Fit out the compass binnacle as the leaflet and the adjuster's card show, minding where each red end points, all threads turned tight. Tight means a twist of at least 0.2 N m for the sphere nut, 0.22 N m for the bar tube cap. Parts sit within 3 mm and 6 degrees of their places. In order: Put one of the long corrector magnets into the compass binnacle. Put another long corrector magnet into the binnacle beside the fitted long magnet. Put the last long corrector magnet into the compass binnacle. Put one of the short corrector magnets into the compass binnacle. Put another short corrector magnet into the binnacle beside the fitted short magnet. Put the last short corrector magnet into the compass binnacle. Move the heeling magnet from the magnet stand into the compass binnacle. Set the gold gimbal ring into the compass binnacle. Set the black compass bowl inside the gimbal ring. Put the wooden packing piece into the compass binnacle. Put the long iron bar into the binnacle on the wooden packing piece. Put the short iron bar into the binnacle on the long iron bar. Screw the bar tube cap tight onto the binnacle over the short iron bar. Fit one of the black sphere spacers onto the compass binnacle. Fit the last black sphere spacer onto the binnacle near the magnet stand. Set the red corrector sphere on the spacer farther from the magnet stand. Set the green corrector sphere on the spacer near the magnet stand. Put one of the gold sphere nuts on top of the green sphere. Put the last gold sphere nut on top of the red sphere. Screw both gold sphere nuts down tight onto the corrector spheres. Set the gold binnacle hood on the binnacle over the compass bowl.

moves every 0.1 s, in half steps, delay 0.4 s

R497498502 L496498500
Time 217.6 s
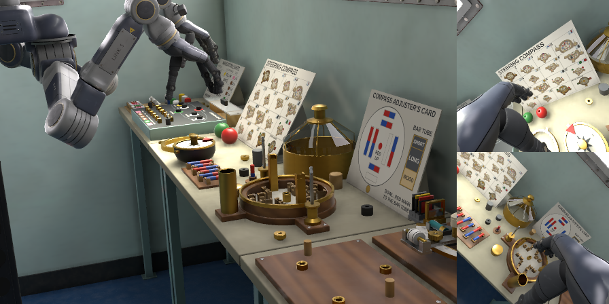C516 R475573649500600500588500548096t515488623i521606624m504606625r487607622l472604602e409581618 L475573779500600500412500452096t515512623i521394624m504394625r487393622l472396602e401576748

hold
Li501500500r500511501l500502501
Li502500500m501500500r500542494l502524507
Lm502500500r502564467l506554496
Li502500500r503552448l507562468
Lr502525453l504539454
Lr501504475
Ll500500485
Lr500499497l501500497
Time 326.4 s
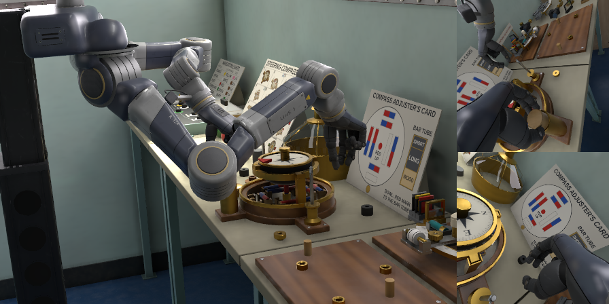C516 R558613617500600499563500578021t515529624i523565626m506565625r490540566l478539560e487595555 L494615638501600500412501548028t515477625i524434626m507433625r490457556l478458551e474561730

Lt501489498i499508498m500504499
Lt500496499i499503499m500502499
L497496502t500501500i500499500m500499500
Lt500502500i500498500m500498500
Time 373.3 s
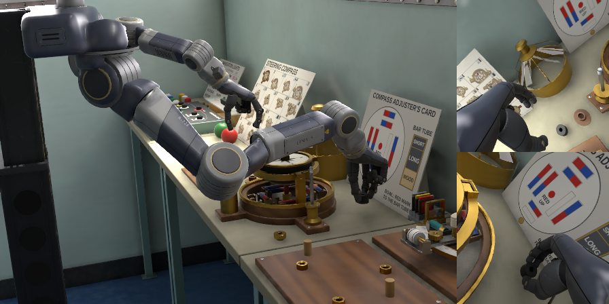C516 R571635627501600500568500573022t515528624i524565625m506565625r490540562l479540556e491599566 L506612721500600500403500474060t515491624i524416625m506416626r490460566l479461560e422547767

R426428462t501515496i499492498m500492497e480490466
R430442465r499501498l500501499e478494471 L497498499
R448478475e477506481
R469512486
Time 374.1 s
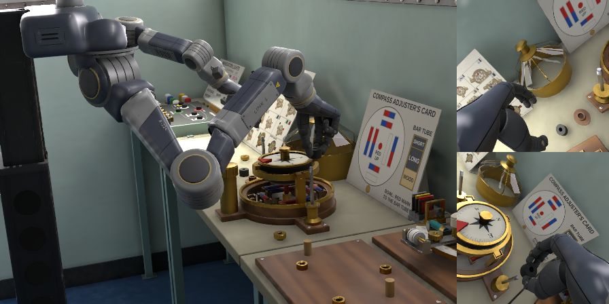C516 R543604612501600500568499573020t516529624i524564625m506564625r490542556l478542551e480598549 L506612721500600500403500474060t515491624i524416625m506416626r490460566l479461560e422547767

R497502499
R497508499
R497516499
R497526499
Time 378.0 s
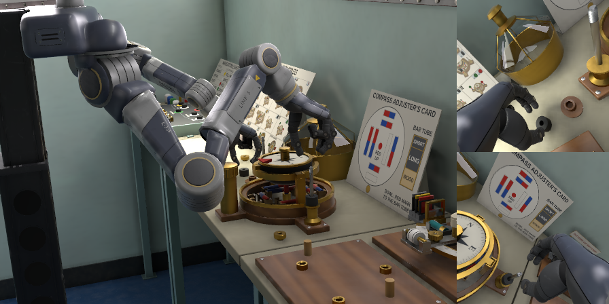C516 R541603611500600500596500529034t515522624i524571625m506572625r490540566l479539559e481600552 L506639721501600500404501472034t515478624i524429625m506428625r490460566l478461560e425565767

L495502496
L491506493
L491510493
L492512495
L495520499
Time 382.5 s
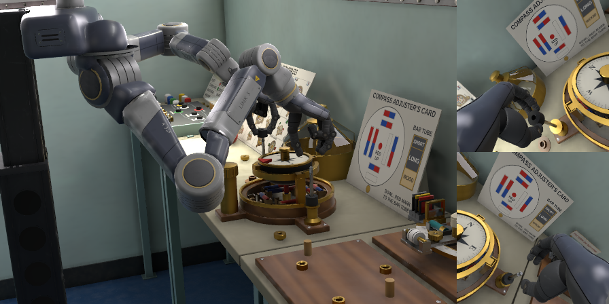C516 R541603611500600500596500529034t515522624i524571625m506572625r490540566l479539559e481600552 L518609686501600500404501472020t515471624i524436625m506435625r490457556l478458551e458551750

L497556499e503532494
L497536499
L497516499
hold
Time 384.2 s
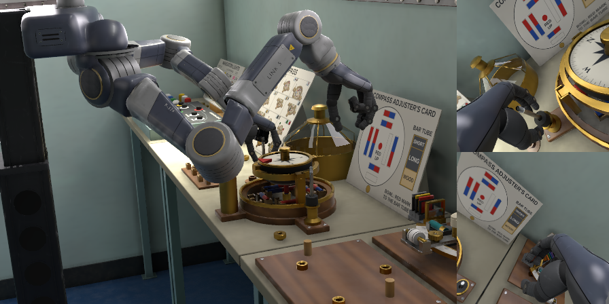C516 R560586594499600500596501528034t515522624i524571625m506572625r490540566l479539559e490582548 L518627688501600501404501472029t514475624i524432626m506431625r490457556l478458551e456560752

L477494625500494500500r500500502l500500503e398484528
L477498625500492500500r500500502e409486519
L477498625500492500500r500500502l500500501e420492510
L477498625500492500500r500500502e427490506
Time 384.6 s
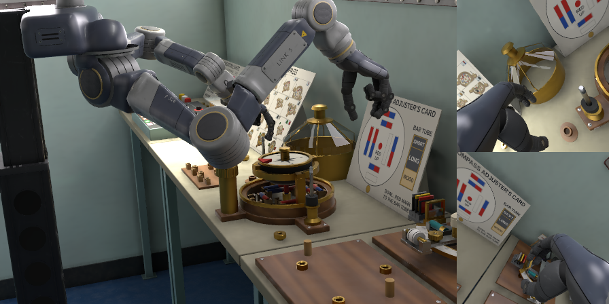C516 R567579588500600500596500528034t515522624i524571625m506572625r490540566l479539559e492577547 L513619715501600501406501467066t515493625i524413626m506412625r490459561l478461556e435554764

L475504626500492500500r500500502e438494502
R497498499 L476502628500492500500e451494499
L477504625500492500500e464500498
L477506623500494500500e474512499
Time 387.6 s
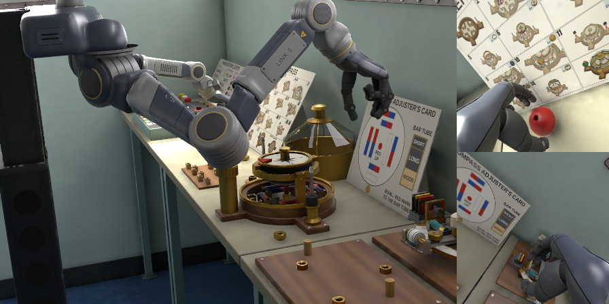C516 R567579588500600499596500528034t515522624i524571625m506572625r490540566l479539559e492577547 L495636816500600500414500448067t515494625i524412626m506412625r490459566l478461559e404567768

hold
hold
L499498498t500497500i500504500m500505500
L499500498
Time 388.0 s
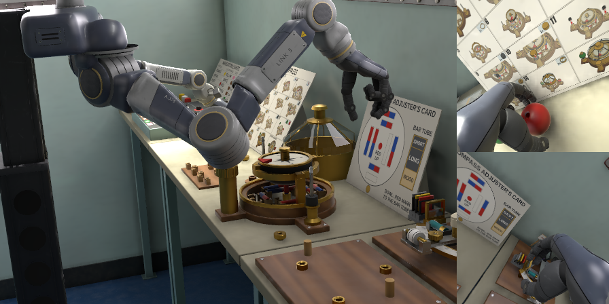C516 R567579588500600499596500528034t515522624i524571625m506572625r490540566l479539559e492577547 L495642816500600500414500448067t515494625i524412626m506412625r490459566l478461559e405571767

Li500504500m500505500
Lt500497500i500505500m500505500
Li500505500m500505500
Lt500497500i500505500m500505500
Lt500497500i500500499m500505500
Lt500497500i500499500m501500500
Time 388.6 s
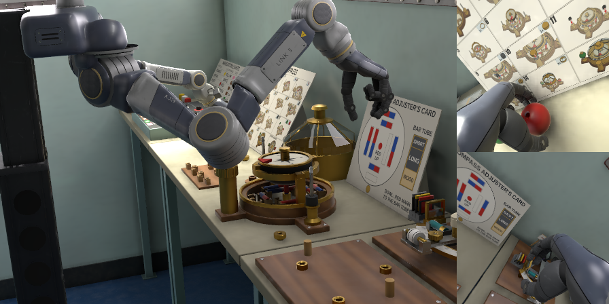C516 R567579588500600499596500528034t515522624i524571625m506572625r490540566l479539559e492577547 L495643816500600500414500448060t515492625i524416626m506417625r490459566l478461559e405571767

Lt500500499i500501500m500501500
Lt500490499i499507500m500506499r500500499l501500499
Lt501479497i499512499m500512497r500500497l501500497
Lt502471495i499515498m500515496
Lr500500497
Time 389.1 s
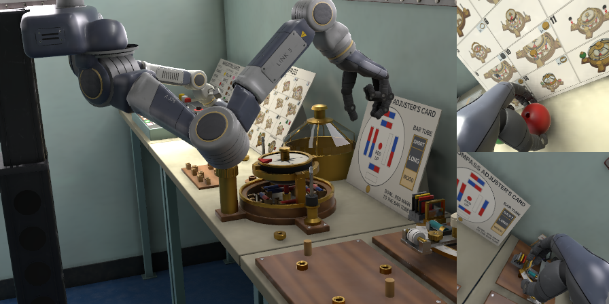C516 R567579588500600499596500528034t515522624i524571625m506572625r490540566l479539559e492577547 L495643816500600500414500448054t515489625i524419625m506420626r490459566l478461559e405571767

L498492497t502470494i498516497m500516496r500500497l501499497
L501468486e493474504
L507442468502502499500r500500497e489452509
L512428435502504499500t502470493r500500497l500500498
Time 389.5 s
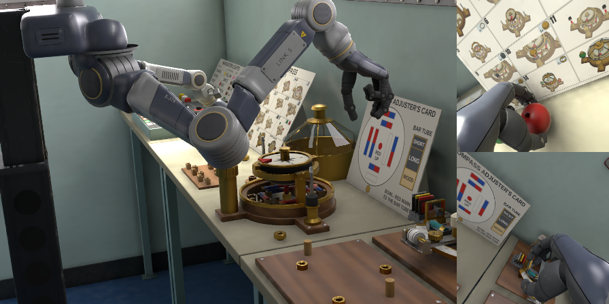C516 R567579588500600499596500528034t515522624i524571625m506572625r490540566l479539559e492577547 L495643816500600500414500448050t515487624i524421626m506422625r490459563l479461557e405571767

L518428401500506500500
L523436386500508500500
L526448383500510500500r500499498l500499498e502456503
L526458380498510501500e517458501
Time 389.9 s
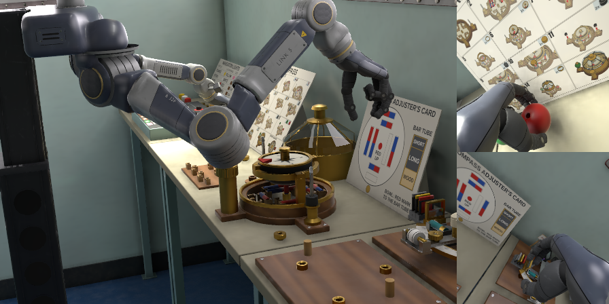C516 R567579588500600499596500528034t515522624i524571625m506572625r490540566l479539559e492577547 L496636812500600500414500449050t515487625i524422625m506423626r490459560l479460554e403566768

L524462379498508501500e522464501
L524464379500508500500r499499499l500499499e526472501
L525462378499508498500e539476500
L525466378497508499500e548482499
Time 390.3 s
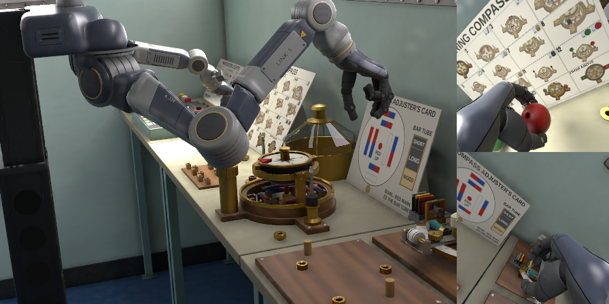C516 R567579588500600499596500528034t515522624i524571625m506572625r490540566l479539559e492577547 L501623787500600501411501455050t515487624i524422625m506423626r490459557l479460552e400555769

L525468378500510500500e561486497
L525470378500510500500e570486493
L525470378500508500500e577486489
L524472379500508500500e583486483
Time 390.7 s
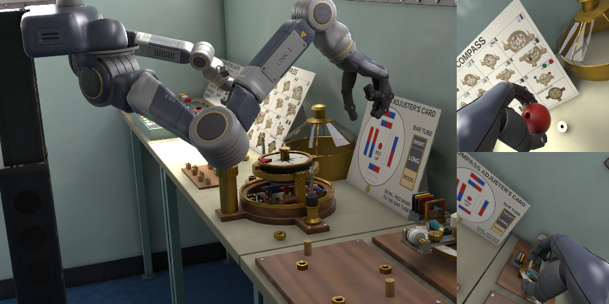C516 R567579588500600499596500528034t515522624i524571625m506572625r490540566l479539559e492577547 L507616760501600500408501461050t515487624i524422625m506423626r490458556l478459551e406548769

L524472376500510500500e587488479
L524472376498510501500e595486467
L524472379498510501500e595490460
L525472381499508498500e594490451
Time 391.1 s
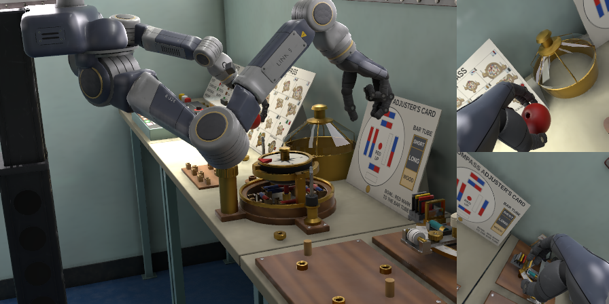C516 R567579588500600499596500528034t515522624i524571625m506572625r490540566l479539559e492577547 L512611736500600501406501466050t515487624i524422625m506423626r490458556l478458551e420545768

L525474378499508498500e595490441
L525474378500510500500e592490432
L524474379500510500500e587494423
L524476379500508500500e579494418
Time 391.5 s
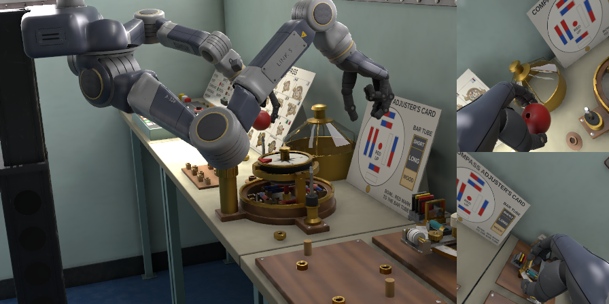C516 R567579588500600499596500528034t515522624i524571625m506572625r490540566l479539559e492577547 L519605706500600500403500474050t515487624i524422625m506423626r490458556l478458551e440542761

L524478379499508498500e573498411
L524478379499510498500e563498407
L524478379499510498500e557500399
L524480379499510498500e549504394
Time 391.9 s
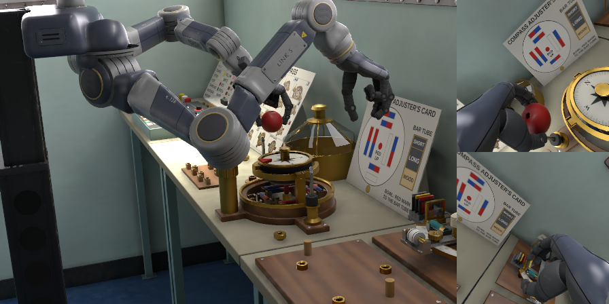C516 R567579587500600499596500528034t515522624i524571625m506572625r490540566l479539559e492578547 L525601679500600500402500481050t515487624i524422625m506423626r490458556l478458551e460540746

L523484377500510500500e540506390
L523488377500510500500e531508387
L522494380499510498500e522514387
L522502387499508498500e512520391
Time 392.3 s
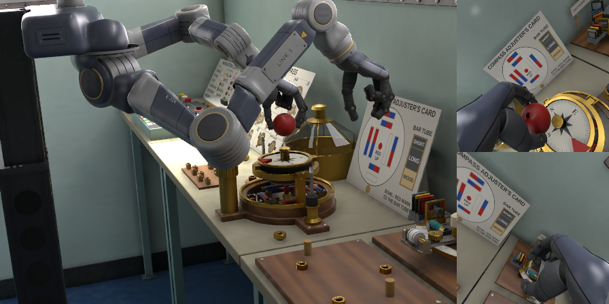C516 R567579587500600499596500528034t515522624i524571625m506572625r490540566l479539559e492577547 L531597651500600500401500487050t515487624i524422625m506423626r490458556l478458551e475539725

L520512400499508498500e505526395
L515526431e498526427
L506532464e498522457
L503520489498502497500e500512484
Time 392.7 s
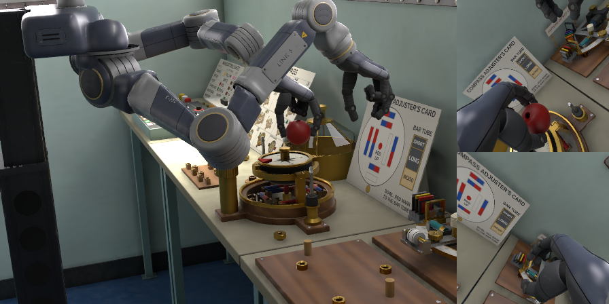C516 R567579587500600499596500528034t515522624i524571625m506572625r490540566l479539559e492577547 L536596627500600500400500494050t515487624i524422625m506423626r490458556l478458551e482541700

hold
hold
hold
L496496500500500500500
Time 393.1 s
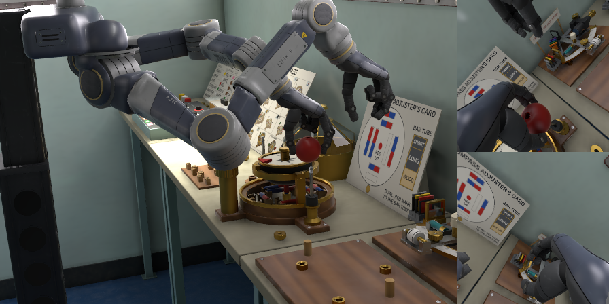C516 R567579587500600500596500528034t515522624i524571625m506572625r490540566l479539559e492577547 L540602610499600500400499497050t515487624i524422625m506423626r490458556l478458551e482546683

hold
L498498504501500502500
L501500509502500503500
L501506509
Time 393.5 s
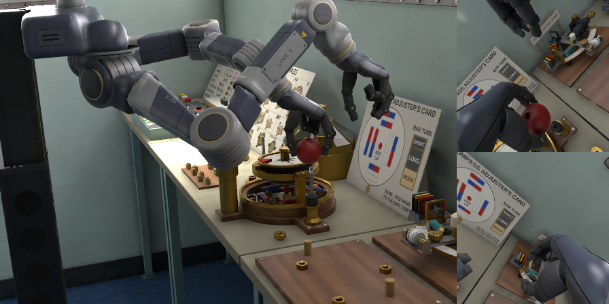C516 R567579587500600499596500528034t515522624i524571625m506572625r490540566l479539559e492577547 L540603610501600500400501498050t515487624i524422625m506423626r490458556l478458551e482546683

L499512505
L497524502
L497540502500500500500
L496556500
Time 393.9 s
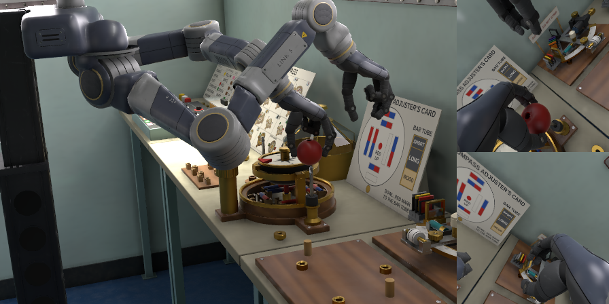C516 R567579587500600500596500528034t515522624i524571625m506572625r490540566l479539559e492577547 L541604611499600501400499498050t515487624i524422625m506423626r490458556l478458551e482547683

L496558500
L494550501e501522490
L494534501
L494516501
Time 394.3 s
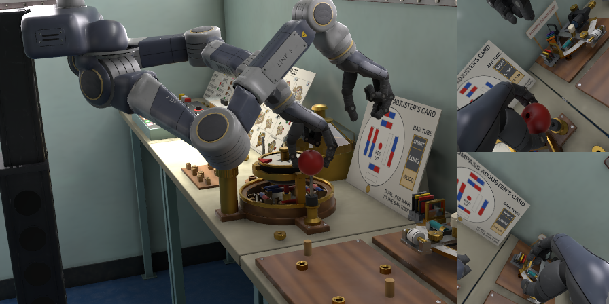C516 R567579587500600500596500528034t515522624i524571625m506572625r490540566l479539559e492577547 L541612611499600501400499498050t515487624i524422625m506422626r490458556l478458551e482550683

hold
hold
hold
hold
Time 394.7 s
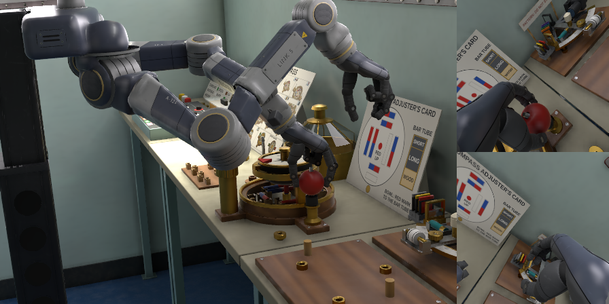C516 R567579587500600500596500528034t515522624i524571625m506572625r490540566l479539559e492578547 L541621611499600501400499498050t515487624i524422625m506422626r490458556l478458551e482556682

L496496500t501485498i499508499m500508498
Lt500501500i500501500m500501500
Lt500501500i500498500m500498500
Lt500502500i500497500m500497500
L496496500t500503500i500496500m500497500
L497492502t500507500i500493500m500493500r500501502l500501501
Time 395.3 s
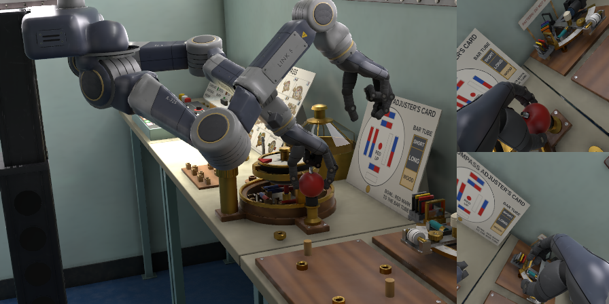C516 R567579587500600500596500528034t515522624i524571625m506572625r490540566l479539559e492578547 L541623611499600501400499498050t515487624i524421625m506422626r490458556l478458551e482556682

L496468505i500493500m500491499l501502505
L495442515500498500500t500504500i499496500m500494499r500501506l500501504
L489432541500494500500t500501500m500498500l501502504
L481436570500490500500t500499500m500501500l500501504e504460565
